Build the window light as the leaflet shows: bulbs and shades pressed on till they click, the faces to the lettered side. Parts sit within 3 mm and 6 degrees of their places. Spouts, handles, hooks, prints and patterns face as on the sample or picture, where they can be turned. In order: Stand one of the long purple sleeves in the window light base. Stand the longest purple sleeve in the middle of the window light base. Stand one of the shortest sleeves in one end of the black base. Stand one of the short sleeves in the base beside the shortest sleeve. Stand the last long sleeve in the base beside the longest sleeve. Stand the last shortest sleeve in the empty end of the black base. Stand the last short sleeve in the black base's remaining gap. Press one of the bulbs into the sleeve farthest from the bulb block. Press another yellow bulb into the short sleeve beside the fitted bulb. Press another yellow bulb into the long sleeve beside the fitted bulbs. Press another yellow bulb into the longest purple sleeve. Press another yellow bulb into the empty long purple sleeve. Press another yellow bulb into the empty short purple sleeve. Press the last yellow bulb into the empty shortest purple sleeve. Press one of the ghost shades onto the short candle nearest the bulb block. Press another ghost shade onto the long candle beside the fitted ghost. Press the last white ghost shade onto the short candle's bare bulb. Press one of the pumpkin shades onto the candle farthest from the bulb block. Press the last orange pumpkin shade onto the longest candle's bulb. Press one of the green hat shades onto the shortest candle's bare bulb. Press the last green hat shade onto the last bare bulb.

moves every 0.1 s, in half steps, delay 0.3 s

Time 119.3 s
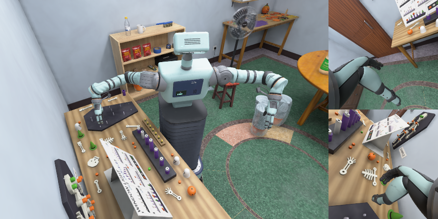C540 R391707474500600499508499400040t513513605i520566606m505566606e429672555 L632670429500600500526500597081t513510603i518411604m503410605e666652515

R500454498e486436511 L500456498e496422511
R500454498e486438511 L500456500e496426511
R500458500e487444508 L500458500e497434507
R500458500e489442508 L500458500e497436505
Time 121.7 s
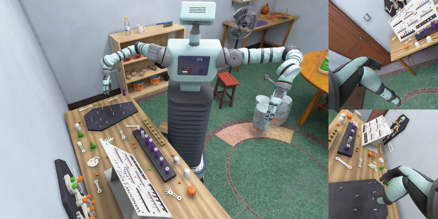C540 R401683525500600499480499402040t513513605i520566606m505566606e454637599 L620647415500600500552500585081t513510603i518411604m503410605e675610492

B499501487
B498502473
B496505457
B494507445
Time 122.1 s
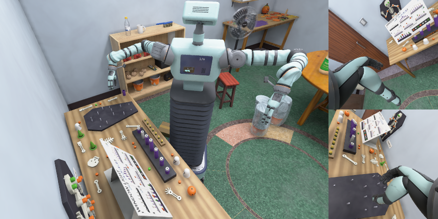C540 R404683535500600499474499403040t513513605i520566606m505566606e461637606 L615647410500600500557500582081t513510603i518411604m503410605e675610485

B494507438
B494507437
B494506442
B495505451
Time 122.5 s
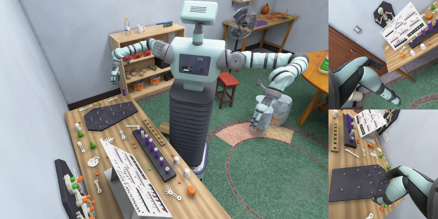C540 R409683559500600499459499409040t513513605i520566606m505566606e478637620 L599647403500600500570500572081t513510603i518411604m503410605e670610467

B497504466
B499502483
hold
hold
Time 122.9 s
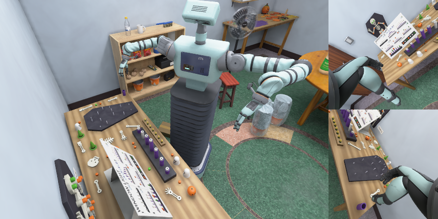C540 R418683581500600499446499416040t513513605i520566606m505566606e495637631 L582647398500600500580500561081t513510603i518411604m503410605e662610451

hold
R500498500
hold
hold
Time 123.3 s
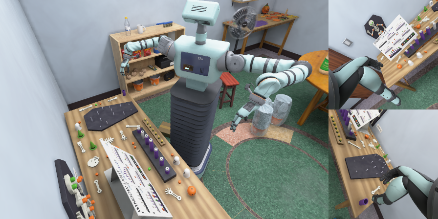C540 R419683582500600499445500416040t513513605i520566606m505566606e496637631 L581647398500600500580500560081t513510603i518411604m503410605e661610450

hold
hold
R492500501t500497500i500503500m500503500
R486508502502500500500t500495500i500505500m500505500e491524494
R480528503e489560482
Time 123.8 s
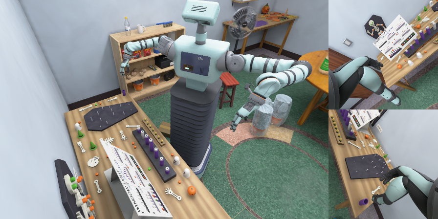C540 R419683582500600499445499416040t513513605i520566606m505566606e496637631 L581647398500600500580500560081t513510603i518411604m503410605e661610450

R472552505e487584470
R467570506e485598458
R467580506e482586456
R467586506e481564461
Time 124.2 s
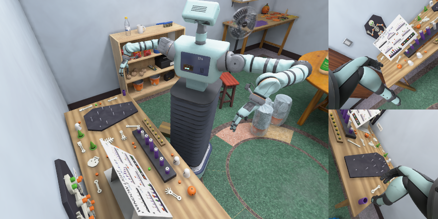C540 R415688583500600500445500416049t513509605i520570606m505570606e493648627 L581647398500600500580500560081t513510603i518411604m503410605e661610450

R470584505e481552463
R480576503
R490564502e495526481
R498548500e498516488
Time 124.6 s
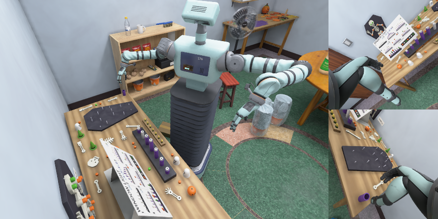C540 R408706584501600499445500416050t513508605i520570606m505571606e488664618 L581646398500600500580500560081t513510603i518411604m503410605e661610450

R500534500
R500516500
hold
hold
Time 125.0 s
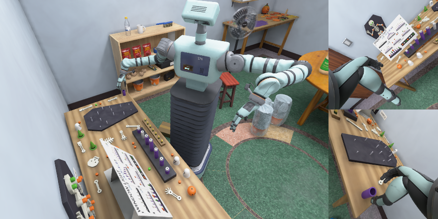C540 R406720585501600500445500416050t513508605i520570606m505571606e487669614 L581647398500600500580500560081t513510603i518411604m503410605e661610450

hold
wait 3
R500510502t500507500i500495500m500494500
R500524502t500512500i500490500m500488500
R500530500t500513500i500489500m500487500
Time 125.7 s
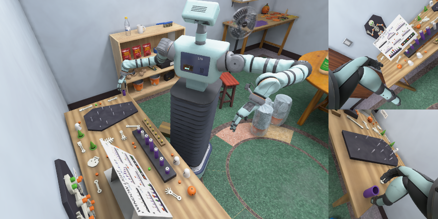C540 R406721585500600500445500416050t513508605i520570606m505571606e487669614 L581647398500600500580500560081t513510603i518411604m503410605e661610450

R500530500t500504500i500494500m500495500
R500522500t500505499i500496499m500497499
R500512500t500501500i500496500m500497500
R500504500i500498499m500498499
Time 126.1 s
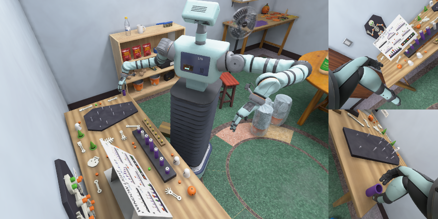C540 R406727585500600500445500416029t513519605i520561606m505560606e487672612 L581647398500600500580500560081t513510603i518411604m503410605e661610450

Rt501508498i499495499m500495498
Rt500501500i500499500m500499500
Rt500507499i500497500m500497500
Rt501512497i499493499m500494499
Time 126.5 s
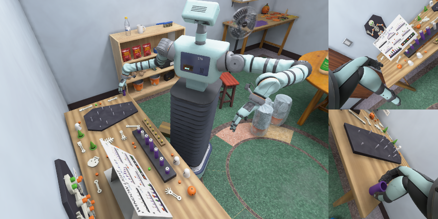C540 R406730585500600500445500416024t513521605i520557605m505557605e487673611 L581647398500600500580500560081t513510603i518411604m503410605e661610450

Rt502517494i499491497m499491496
R500496500t501513496i499493498m500493497
R500480498t501510497m500494498
R499462496t501509498
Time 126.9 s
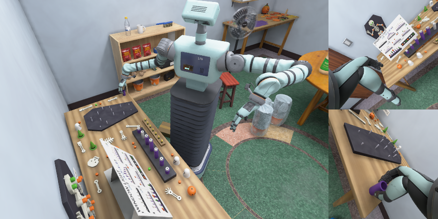C540 R406730585500600500445500416019t513524604i520556605m505555605e487673611 L581647398500600500580500560081t513510603i518411604m503410605e661610450

R503448481500498502500i499494499m500495499
R508442462t500508498i499495499m500496499
R509444437498498500500t500506499i500497499m500497499
R510448419498496500500t500505499i500497499m500498499e488494502
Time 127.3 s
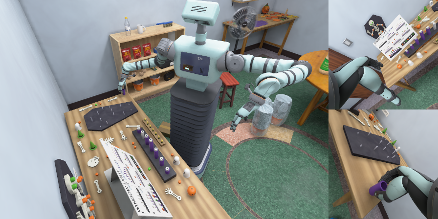C540 R406724584500600500445500416019t513523604i520555605m505555605e487670614 L581647398500600500580500560081t513510603i518411604m503410605e661610450

R512454408500496500500t500503499i500498499e483500495
R514460404500496498500t500503500i500499500m500499500e476502492
R513464402498496498500t500502500
R517468402498496500500t501505499i499498500m500498499
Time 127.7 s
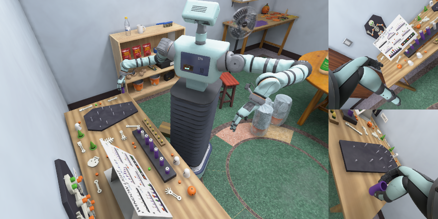C540 R408713569499600500447500415020t513523604i520555605m506555605e486668615 L581647398500600500580500560081t513510603i518411604m503410605e661610450

R520470403t501504499m500498499
R524472402500496500500t501503499e459514473
R526472404i500498500m500499500e457516465
R528474404498496498500t500502500i500499500e455516461
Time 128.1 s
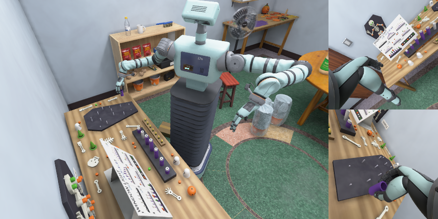C540 R412706547499600500449500414020t513522604i520555605m506555605e478669612 L581647398500600500580500560081t513510603i518411604m503410605e661610450

R532476403498496498500e454516457
R534478407e453516451
R537478408498496500500e454516445
R541480408e456518437
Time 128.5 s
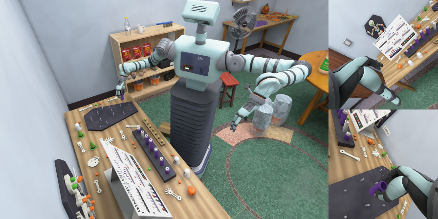C540 R418701526500600500452500412021t513522604i520555606m506555605e467672603 L581647398500600500580500560081t513510603i518411604m503410605e661610450

R545482407498496500500t500502500e459520430
R547484409500496500500e464520423
R552486412500496498500
R554488413498496498500
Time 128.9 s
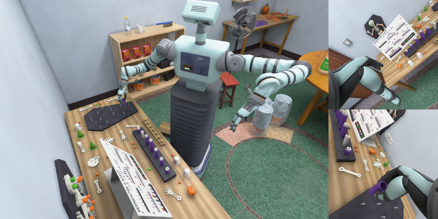C540 R426697505499600500454500411021t513522605i520555606m506555605e458676589 L581647398500600500580500560081t513510603i518411604m503410605e661610450

R556490415498496500500t500502499
R558492417500496500500e496522407
R561494418500496498500e506524408
R561498418498496498500e513520410
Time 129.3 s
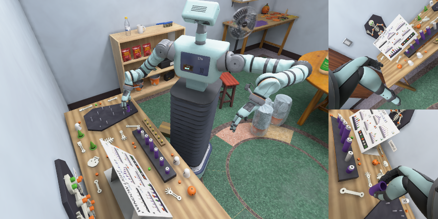C540 R437695485499600500456500410021t513521605i520555606m506555605e452680570 L581647398500600500580500560081t513510603i518411604m503410605e661610450

R561504420
R560512425498496500500
R550526440
R537536457
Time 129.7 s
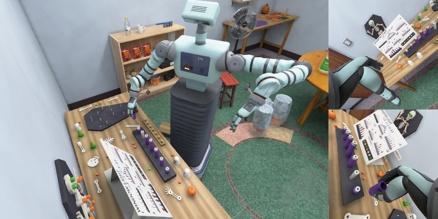C540 R450694466500600500458500409021t513521604i520555606m506555605e454685550 L581647398500600500580500560081t513510603i518411604m503410605e661609450

R518538477500498498500
R505532493
R500518502
R499504504498500500500
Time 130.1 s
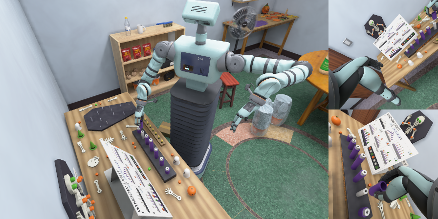C540 R461701453499600500460500408021t513521604i520555606m506555605e459687542 L581647397500600500580500560081t513510603i518411604m503410605e661609450

hold
hold
hold
hold
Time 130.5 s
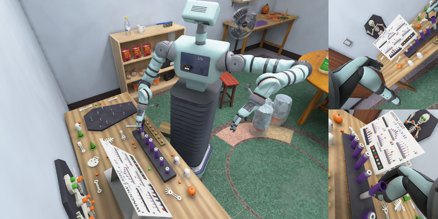C540 R461705453500600500460500408021t513521604i520555606m506555605e459687543 L581647398500600500580500560081t513510603i518411604m503410605e661609450

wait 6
R499502504498500498500
R497506507
R497506509496500499500
R497506509495500497500
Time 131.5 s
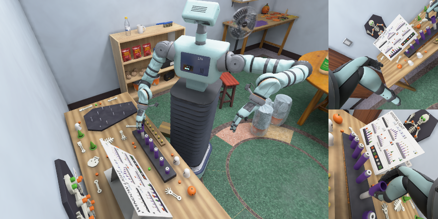C540 R461705453500600500461500408021t513521604i520555606m506555605e459687543 L581647397500600500580500560081t513510603i518411604m503410605e661609450

R499512504
R498518502
R500512502
hold
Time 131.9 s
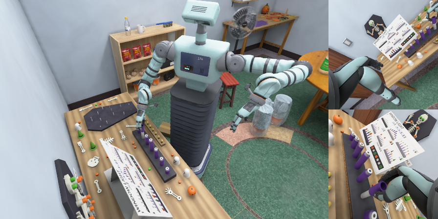C540 R460707454502600497460498408021t513521604i520555606m506555605e459687546 L581647398500600500580500560081t513510603i518411604m503410605e661609450

hold
hold
R498512502
R498526502
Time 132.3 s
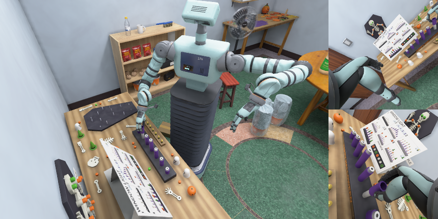C540 R460710454502600497461498408021t513521604i520555606m506555605e459688547 L581647397500600500580500560081t513510603i518411604m503410605e661609450

R501536504
R499544504
R500540502
R500532502
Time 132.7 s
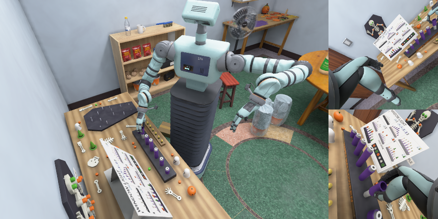C540 R460714454502600497460498408021t513521604i520555606m506555605e460688548 L581647398500600500580500560081t513510603i518411604m503410605e661609450

R501520504
R501510504
R500506502
hold
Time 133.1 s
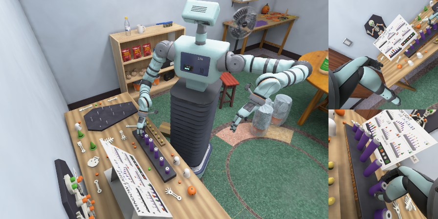C540 R460722454502600497460498408021t513522604i520556606m506555605e461689550 L581647397500600500580500560081t513510603i518411604m503410605e661609450

hold
hold
R498496502t500501500i500499500m500499500
Rt499500500i500499500m500499500
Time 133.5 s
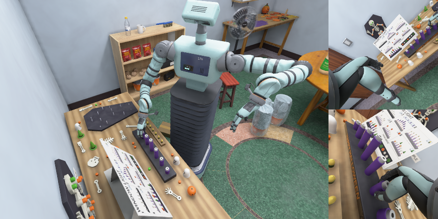C540 R460724454502600497460498408021t513522604i520556606m506555605e462689550 L581647398500600500580500560081t513510603i518411604m503410605e661609450

R500494502t500499500i500501500m500501500
Rt500498500i500502500m500502500
Rt500497500i500503500m500503500
R499494504t500497500i500504500m500503500
Rt500492500i500509500m500509500
R500494502t500492500i500510500m500510500
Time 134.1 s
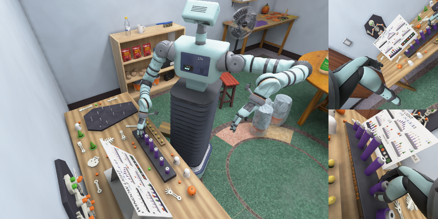C540 R460723454502600497460498408025t513520604i520557606m506557606e461689550 L581647398500600500580500560081t513510603i518411604m503410605e661609450

R500486502502500502500
R500472502505500503500
R500452502505498503500
R499438506502496502500
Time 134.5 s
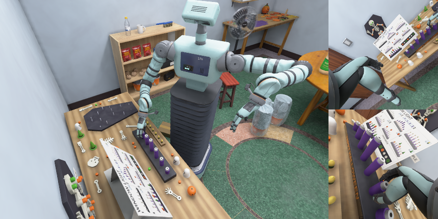C540 R460722454501600498460499408042t512512604i520567606m506567606e461689549 L581647398500600500580500560081t513510603i518411604m503410605e661609450

R499438529500490500500
R501448555500482500500
R502464567500482500500
R499480565500484500500
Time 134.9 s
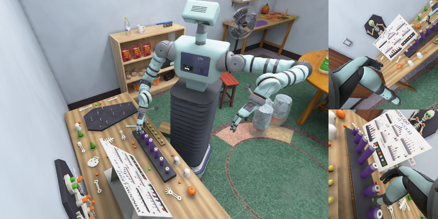C540 R460710456500600500464500407044t512511604i520568606m506568606e459688549 L581647397500600500580500560081t513510603i518411604m503410605e661609450

R501496551502488500500
R502506532502492500500
R500506514
R499502504500498500500
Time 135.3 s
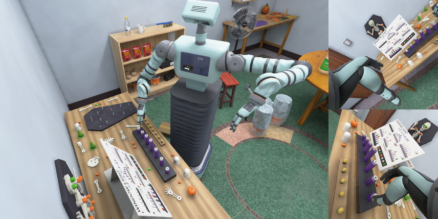C540 R461705468499600499475499403044t512511604i520568606m506568606e456685559 L581647398500600500580500560081t513510603i518411604m503410605e661609450

hold
hold
B500501500
B502508500
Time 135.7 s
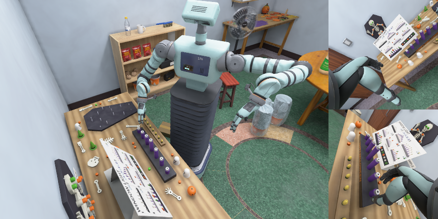C540 R461707471500600500478500402044t512511604i520568606m506568606e455684563 L581647397500600500580500560081t513510603i518411604m503410605e661610450

B504522500
B507537500
B509548500
R515494491 B510553500
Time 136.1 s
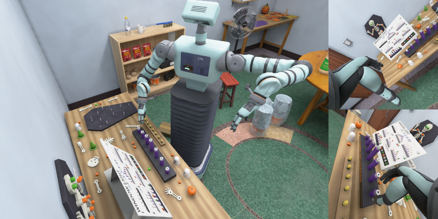C540 R463707469500600499478500402044t512511604i520568606m506568606e459684560 L583646396501600500580499560081t513510603i518411604m503410605e665610447

B510554500
B509550500
B508540500
B505527500
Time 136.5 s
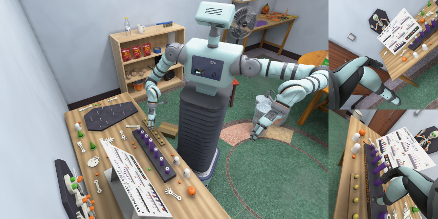C540 R483706453499600500478500402044t512511604i520568606m506568606e476685546 L603647380500600501580500560081t513510603i518411604m503410605e683610433

B502512500
hold
hold
hold
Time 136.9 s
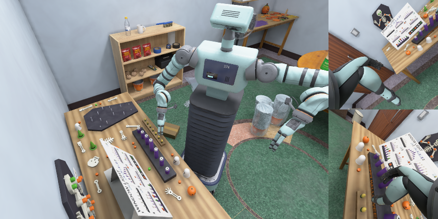C540 R493707445499600500478500403044t512511604i520568606m506568606e486684539 L613647372500600501580500560081t513510603i518411604m503410605e693609425

hold
hold
R504496499500500500500
hold
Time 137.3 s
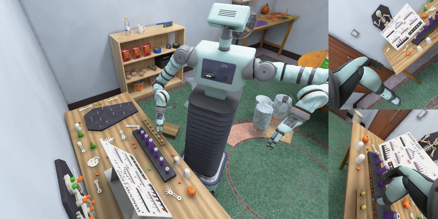C540 R491707446500600500478500402044t512511604i520568606m506568606e486685538 L611646373501600500580500560081t513510603i518411604m503410605e692610425

hold
hold
hold
Rt500498500i499502500m500497499
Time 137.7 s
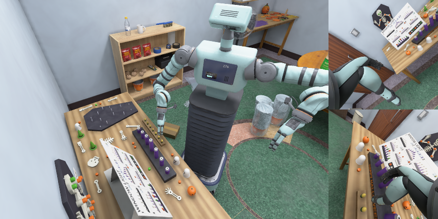C540 R492707446500600500478500402044t512511604i520568606m506568606e486684538 L612647372500600500580500560081t513510603i518411604m503410605e692609425

Rt500492501i497509501m499485491
Rt500484500i495516499m499473477
Rt500481499i494517498m500473463
Ri495512497
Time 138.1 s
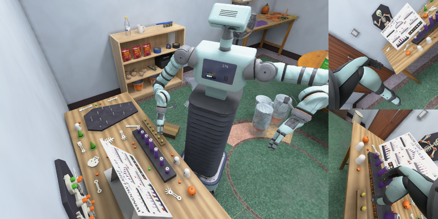C540 R492707446500600500478500402046t512509605i519571606m505563603e486684538 L612647373500600500580500560081t513510603i518411604m503410605e692610425

hold
Rm500498494
Rm500500495
Ri500503499
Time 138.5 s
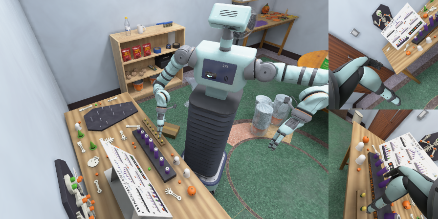C540 R492707446500600500478500402058t512491604i513587605m505536568e486684538 L612647373500600500580500560081t513510603i518411604m503410605e692610425

hold
hold
hold
hold
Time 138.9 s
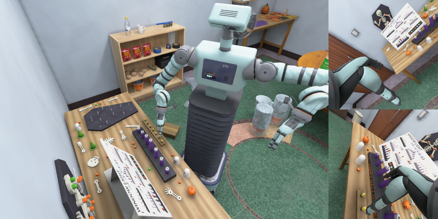C540 R492707446500600500478500402059t512490603i513587604m505536563e486684538 L612647373500600500580500560081t513510603i518411604m503410605e692610425

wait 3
R498506502t500504501i500499501
R498518500t501509500i500493501
R496538501t500512495i500488494
R494558501t500513488i500487489
R494564501t500511487i500489486
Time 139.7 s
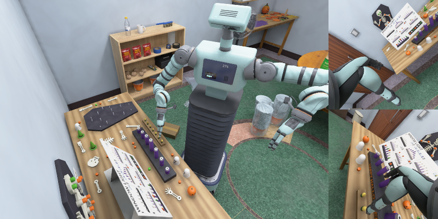C540 R492709446500600500478500402054t513494604i513585605m505536563e487685539 L612647373500600500580500560081t513510603i518411604m503410605e692610425

R496562501t500510490i500491491
R498552502t501506498i500501500
R500536502t500503500i500499501m500500499
R500516502t500498499i500497499
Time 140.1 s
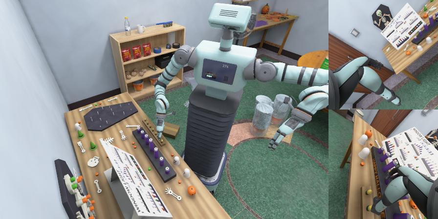C540 R490723445500600500478500403030t513509592i513569592m505536563e490686541 L612647373500600500580500560081t513510603i518411604m503410605e692610425

R500502502t500500498i500497498
Rt500501498i500498498
Rt501504499i501496499m500500501
Rt500502499i500497499
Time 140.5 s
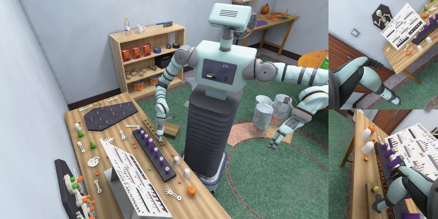C540 R491728445500600500478500402027t513512591i513566592m505537562e491687542 L612647373500600500580500560081t513510603i518411604m503410605e692610425

Rt501506499i501494498m500500498
Rt500503500i500499500m499500500
Ri500497500m500500499
Rt500497501i500501502m500500501
Rt500499500i500499500
